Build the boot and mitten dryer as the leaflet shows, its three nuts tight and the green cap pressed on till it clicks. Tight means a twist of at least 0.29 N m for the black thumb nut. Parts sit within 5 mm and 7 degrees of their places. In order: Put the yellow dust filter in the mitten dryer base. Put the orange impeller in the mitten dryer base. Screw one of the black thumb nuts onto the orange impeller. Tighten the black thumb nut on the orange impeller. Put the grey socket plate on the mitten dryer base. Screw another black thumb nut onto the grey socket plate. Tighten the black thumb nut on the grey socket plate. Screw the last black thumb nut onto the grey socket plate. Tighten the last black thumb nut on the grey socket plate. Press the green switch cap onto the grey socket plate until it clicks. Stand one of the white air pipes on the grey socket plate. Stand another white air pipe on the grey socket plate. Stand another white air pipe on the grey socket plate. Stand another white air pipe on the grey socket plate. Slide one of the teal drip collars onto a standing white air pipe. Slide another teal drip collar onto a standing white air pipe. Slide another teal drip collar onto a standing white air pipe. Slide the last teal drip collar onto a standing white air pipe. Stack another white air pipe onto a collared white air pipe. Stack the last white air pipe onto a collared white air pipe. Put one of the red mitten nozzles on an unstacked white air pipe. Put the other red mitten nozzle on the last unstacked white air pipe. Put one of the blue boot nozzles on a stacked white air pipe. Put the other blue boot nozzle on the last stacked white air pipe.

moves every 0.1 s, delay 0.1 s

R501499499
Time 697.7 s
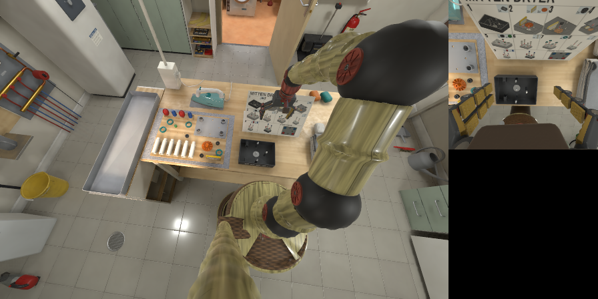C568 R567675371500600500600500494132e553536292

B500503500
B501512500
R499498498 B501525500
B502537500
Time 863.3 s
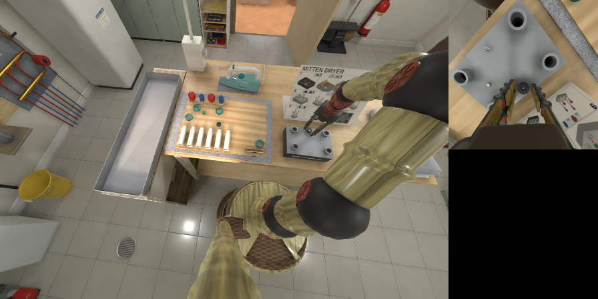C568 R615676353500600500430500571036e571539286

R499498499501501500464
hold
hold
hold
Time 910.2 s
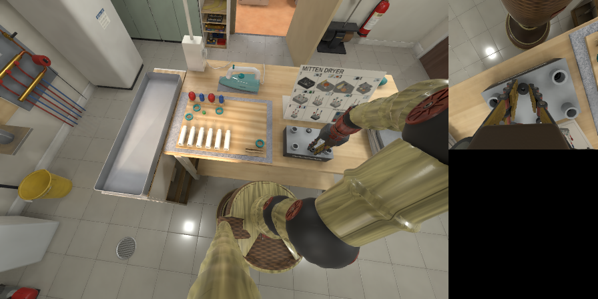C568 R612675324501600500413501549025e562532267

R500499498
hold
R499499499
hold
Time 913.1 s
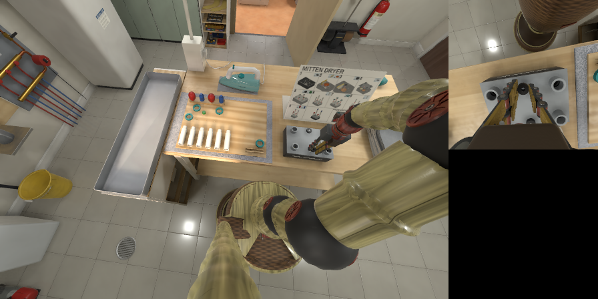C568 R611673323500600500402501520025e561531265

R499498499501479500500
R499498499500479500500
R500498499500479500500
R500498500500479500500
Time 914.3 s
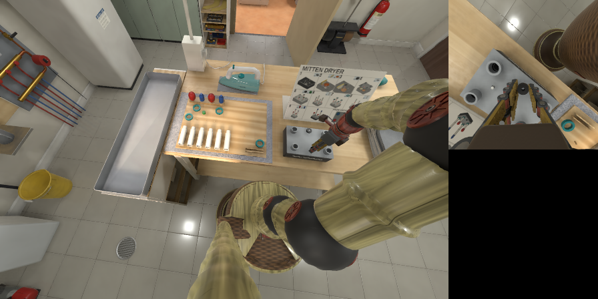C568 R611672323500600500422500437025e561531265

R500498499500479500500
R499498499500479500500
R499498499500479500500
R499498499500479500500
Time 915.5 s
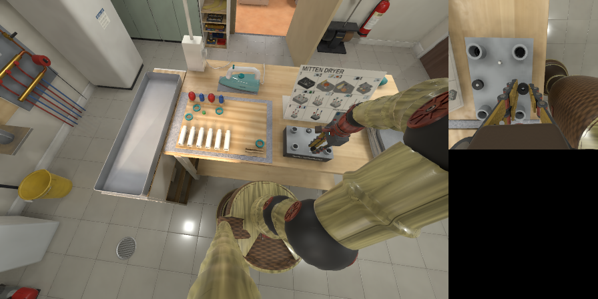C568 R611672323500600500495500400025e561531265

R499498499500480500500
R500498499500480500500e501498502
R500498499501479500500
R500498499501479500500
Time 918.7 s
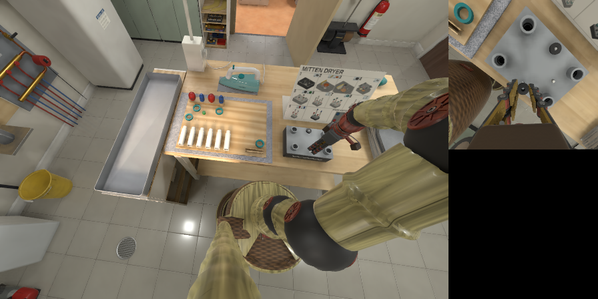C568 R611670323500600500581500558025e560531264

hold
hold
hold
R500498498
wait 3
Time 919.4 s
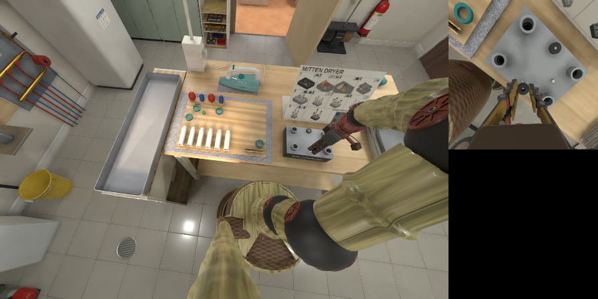C568 R611670323500600500581500558025e560531264

R499498499500491500500
R499498499500483500500
R499498499500479500500
R499498499500479500500
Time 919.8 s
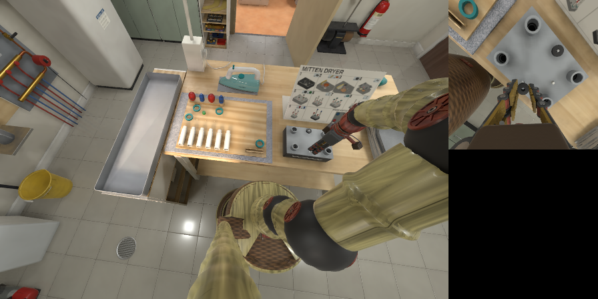C568 R611670323500600500572500570025e560531264

R500498499500479500500
R500498499501479500500
R500498499501479500500
R499498499500479499500
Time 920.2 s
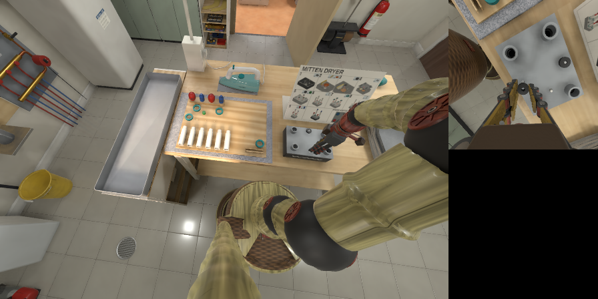C568 R611670323500600500552500586025e560531264

R499498499500479499500
R499498499500480500500
R499498499500480500500
R500498499500481500500
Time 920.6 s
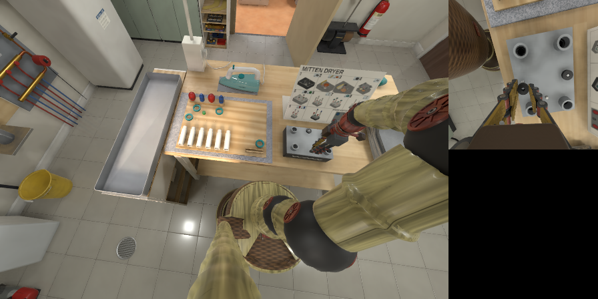C568 R611670323500600500522500598025e560531264

R499498499500481500500
R499498499500483500500
R499500499500487500500
R500502499500491500500
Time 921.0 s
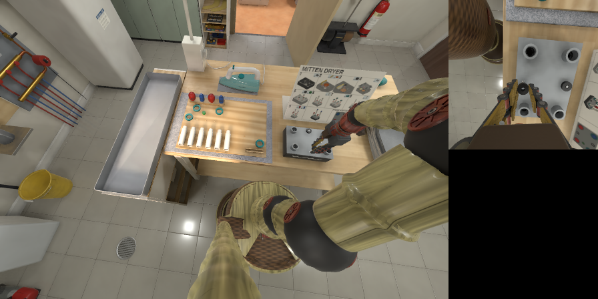C568 R611670323500600500496500600025e560531264

R500503499
R500503499
hold
hold
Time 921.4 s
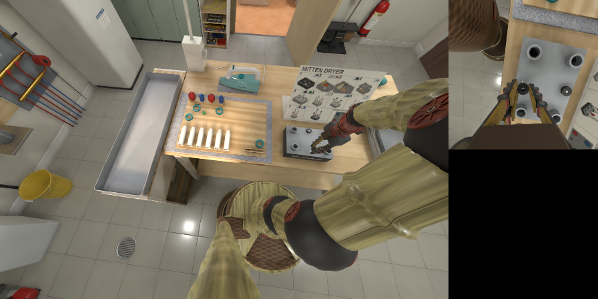C568 R611671323500600500491500600025e561531265

hold
R499504499
R499510499
R499513499
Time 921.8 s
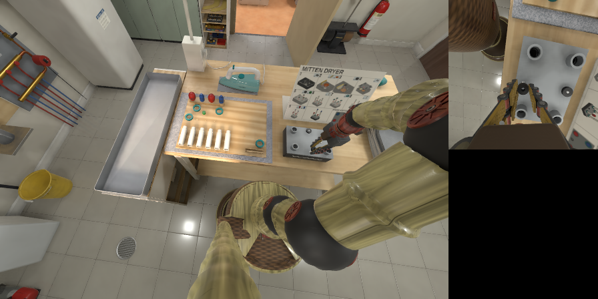C568 R611674323500600500491500600025e562532266

R499511499
hold
R499505498
hold
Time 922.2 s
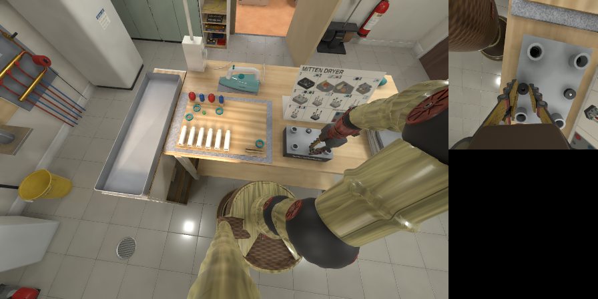C568 R612675323501600500491500600025e563532267

hold
R499505498500522500500
R499505498500545500500
R499505498500558500500
R498505499500559500500
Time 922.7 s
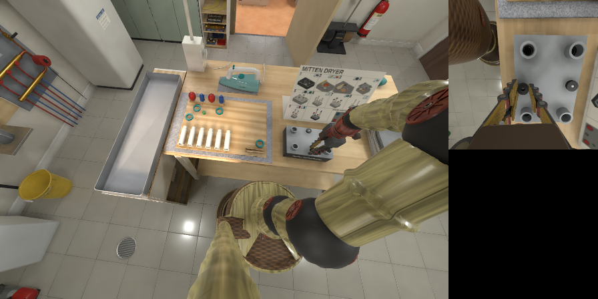C568 R612675323501600500529500596025e563532268

R498505499500560500500
R498505499501560501500
R499505498501560501500
R499505498501559500500
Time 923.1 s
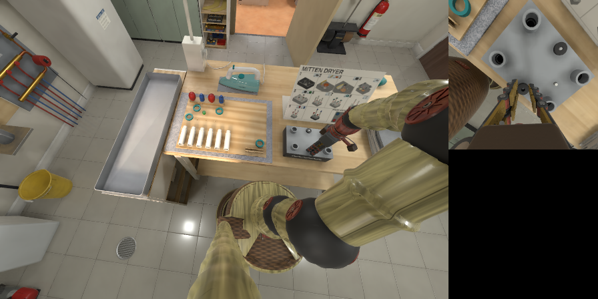C568 R612675324501600500589499545025e563532268

R499505499500559500500
R498505500500560500500
R499505500501560501500
R499505499501560500500
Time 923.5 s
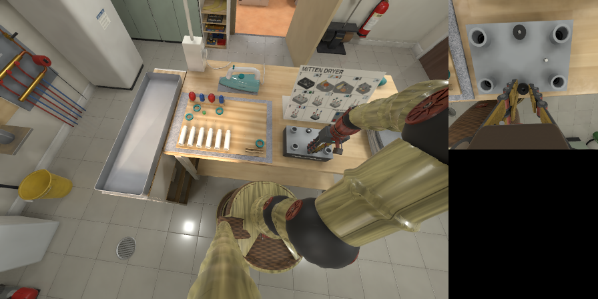C568 R611675323501600500594499465025e563532268

R500505499500559500500
R500502498500559500500
R500499498501559500500
R500499498501559500500
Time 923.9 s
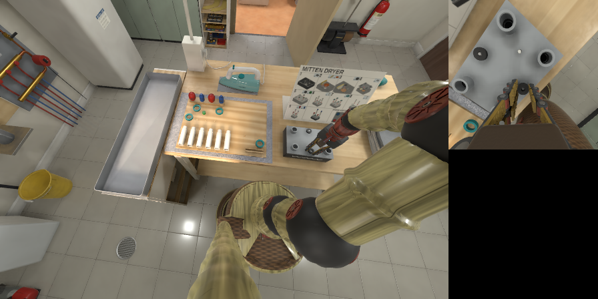C568 R611677323500600500539500408025e563533267

R500499499501559500500
R500499499500559500500
R500498499500559500500
R500498499501559499500
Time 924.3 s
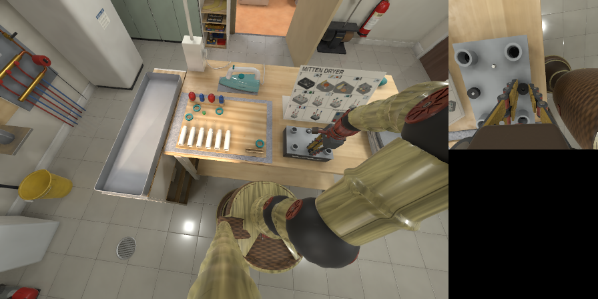C568 R611677323500600500459500409025e563533268

R501498500501559499500
R501498500500559500500
R501498500500559500500
R501498500501558499500
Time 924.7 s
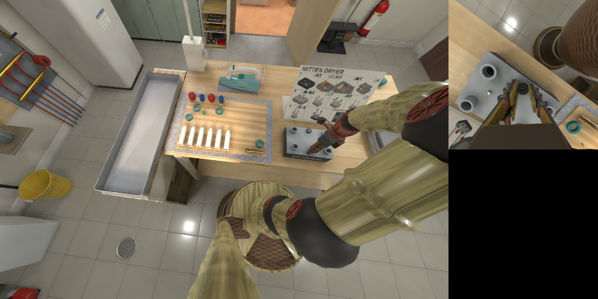C568 R611677323500600500409500458025e563533268

R501498500500558499500
R502498500500555500500
R502498500500536499500
R502498500501515499500
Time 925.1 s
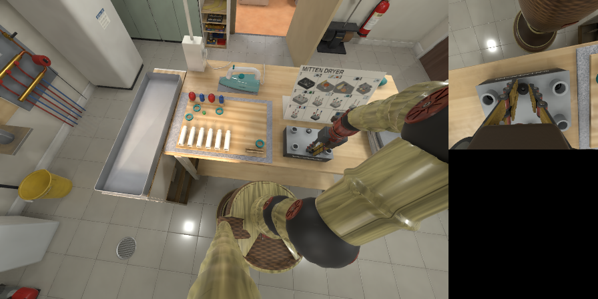C568 R611677323500600500410500543025e563533268

hold
hold
R502498500500500499511
hold
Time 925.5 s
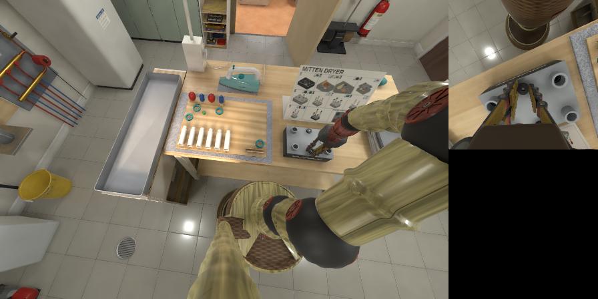C568 R611677323500600500412500548025e563533268

hold
hold
hold
R500499498500499500500
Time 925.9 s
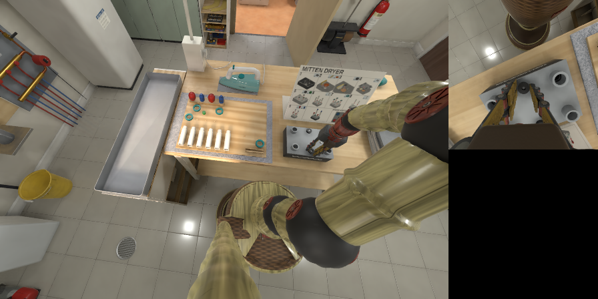C568 R611677323501600500412500548036e563533268

R499499498500495500500
R499498499500476500500
R499498499500456500500
R499498499500443500500
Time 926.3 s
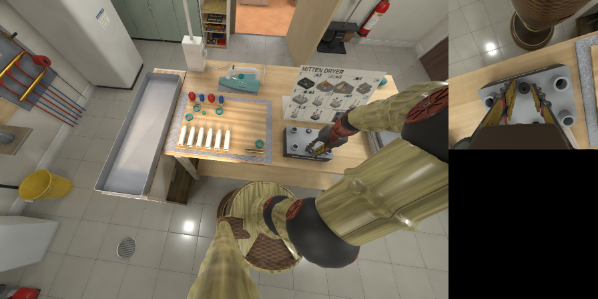C568 R611677323500600500404500529036e563533268

R499499499500440500500
R499499499500440500500
R499499499500440500500
R499498499500440500500
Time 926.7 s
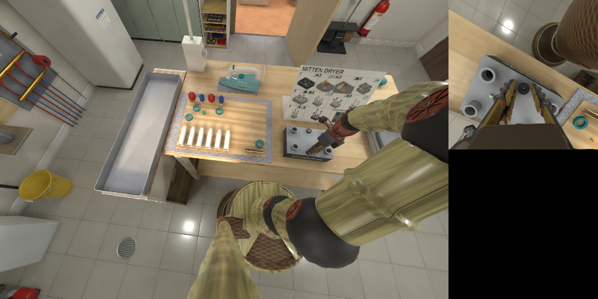C568 R611677323500600500419500441036e563533267

R500498499500440500500
R500498499500440500500
R500499499500440500500
R499499499500440500500
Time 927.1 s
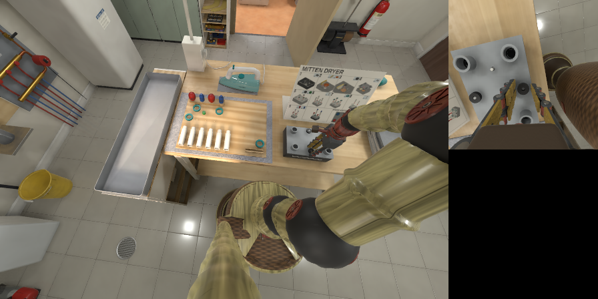C568 R611677323500600500490500401036e563533267

R499499499500440500500
R499498499500440500500
R500498499500440500500
R500498499500440500500
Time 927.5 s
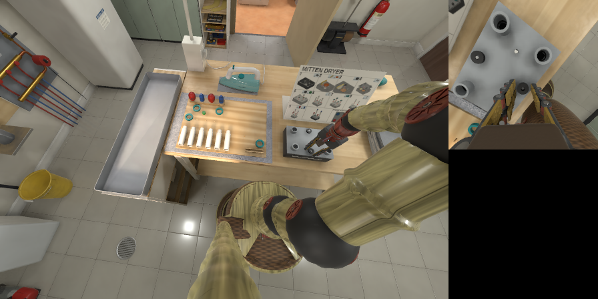C568 R611677323500600500567500426036e563533267

R500499499500440500500
R499499499500440499500
R499499499500440499500
R499498499500440500500
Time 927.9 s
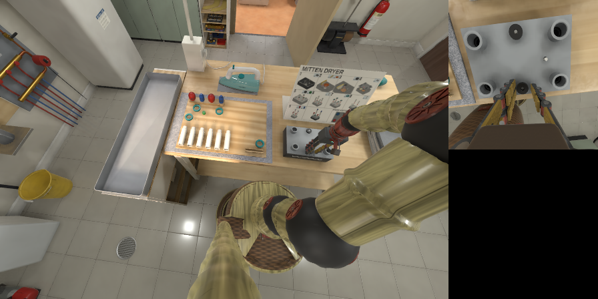C568 R611677323501600500600499500036e563533267

R499498499500440500500
R500498499500440500500
R499499499500440500500
R500499499500440500500
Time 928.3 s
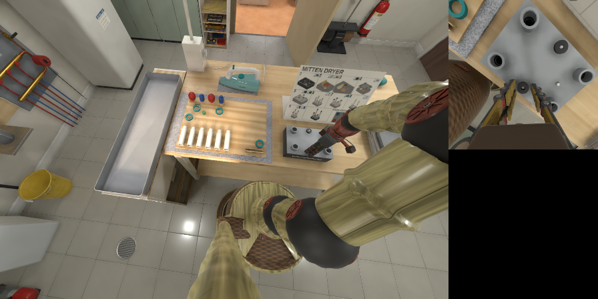C568 R611677323500600500567500574036e563533267

R499499499500440499500
R499498499500440499500
R499498499500440500500
R500498499500440500500
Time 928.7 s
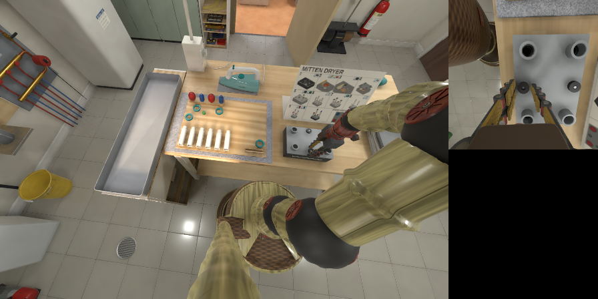C568 R611677323500600500490500600036e563533267

R500499499500444500500
R499499499500463500500
R499498499500484500500
hold
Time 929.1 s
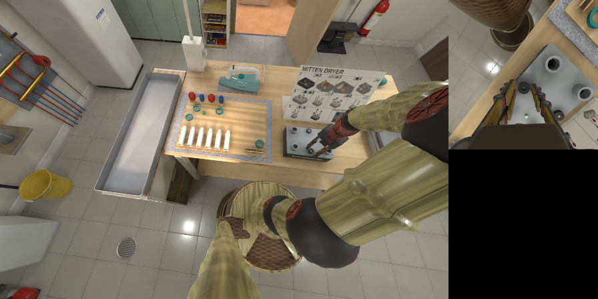C568 R611677323500600500440500580036e563533267

R499498499500500500464
R499499499
hold
hold
hold
